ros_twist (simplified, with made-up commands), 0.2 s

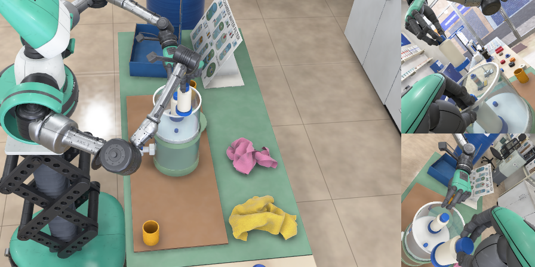R 471 -80 473, 1 0 -100, 19 98 0, 21, tips 16 29 124, 24 65 125, 5 65 125, -10 43 56, -22 42 51. L 446 91 327, 8 -47 -88, -16 87 -48, 0, tips 15 -41 123, 25 -53 126, 7 -54 125, -10 -43 56, -22 -42 51. Base. Camera 347 -1291 1536, 11 68 -72, 99 -10 5

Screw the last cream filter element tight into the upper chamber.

right_twist: {linear: {x: -0.061, y: 0.215, z: -0.034}, angular: {x: 0.00, y: 0.00, z: 0.00}}
right_gripper: {position: 0.006}
right_thumb: {thumb_x: 0.000, thumb_y: 0.000, thumb_z: 0.000}
right_index: {index_x: 0.000, index_y: 0.000, index_z: 0.000}
right_middle: {middle_x: 0.000, middle_y: 0.000, middle_z: 0.000}
right_ring: {ring_x: 0.000, ring_y: 0.000, ring_z: 0.000}
right_little: {little_x: 0.000, little_y: 0.000, little_z: 0.000}
left_twist: {linear: {x: 0.000, y: 0.000, z: 0.000}, angular: {x: 0.00, y: 0.00, z: 0.00}}
left_gripper: {position: 0.000}
left_thumb: {thumb_x: 0.000, thumb_y: 0.000, thumb_z: 0.000}
left_index: {index_x: 0.000, index_y: 0.000, index_z: 0.000}
left_middle: {middle_x: 0.000, middle_y: 0.000, middle_z: 0.000}
left_ring: {ring_x: 0.000, ring_y: 0.000, ring_z: 0.000}
left_little: {little_x: 0.000, little_y: 0.000, little_z: 0.000}
cmd_vel: {linear: {x: 0.000, y: 0.000}, angular: {z: 0.00}}
